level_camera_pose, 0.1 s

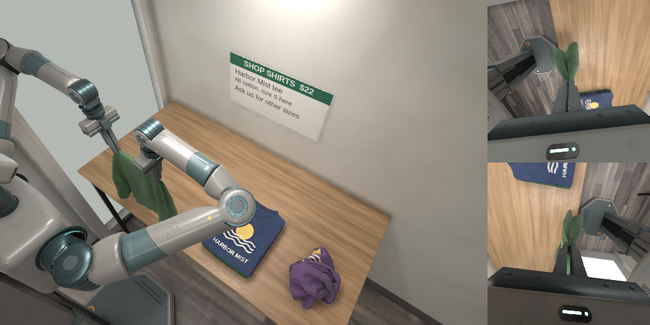R -290 867 619, -14 99 9, -57 -1 -82, 7. L -473 867 749, 14 98 -10, 58 0 82, 4. Base. Camera 1319, 3 78 63, 100 -4 0
R428717405486599509443499418007 L382717437514598490558500582004 B500500500

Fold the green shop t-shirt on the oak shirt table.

R428717405485598509443499418005 L382717437514598490558500582000
